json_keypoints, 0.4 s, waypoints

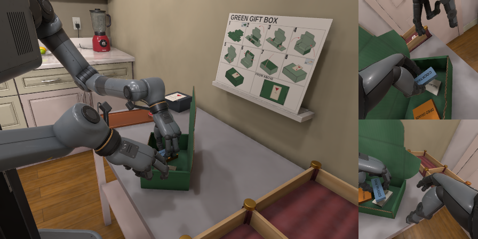R 486 -121 136, 9 40 -91, 98 -21 0, 84, tips 17 -4 124, 28 97 124, 6 97 125, -13 40 67. L 532 28 90, 0 1 -100, -62 78 0, 25, tips 16 -24 124, 25 -65 125, 6 -65 125, -13 -42 57. Base. Camera 559 -601 529, 2 89 -45, 100 0 4
{"right": {"points": [475.6, -169.3, 245.9, 435.3, -110.3, 136.3, 537.3, -132.2, 136.6], "thumb": [16.9, -3.7, 123.8], "index": [28.2, 97.1, 124.4], "middle": [5.6, 97.3, 124.7], "ring": [-13.1, 40.4, 67.0]}, "left": {"points": [531.5, 27.3, 210.1, 517.5, 45.5, 90.2, 545.6, 10.3, 90.0], "thumb": [16.2, -23.6, 123.7], "index": [25.2, -65.4, 125.0], "middle": [5.6, -64.9, 124.7], "ring": [-13.5, -42.2, 56.8]}, "base": [0.0, 0.0, 0.000]}

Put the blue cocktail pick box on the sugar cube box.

{"right": {"points": [475.7, -169.3, 245.9, 435.5, -110.3, 136.3, 537.1, -132.1, 136.7], "thumb": [17.1, -4.0, 123.3], "index": [28.1, 96.4, 124.3], "middle": [5.6, 97.6, 125.3], "ring": [-13.0, 40.5, 66.3]}, "left": {"points": [530.8, 24.0, 161.0, 521.6, 36.2, 41.0, 541.2, 12.5, 41.0], "thumb": [17.2, -30.6, 122.7], "index": [25.2, -61.3, 124.3], "middle": [5.6, -60.9, 123.7], "ring": [-13.5, -43.2, 56.7]}}
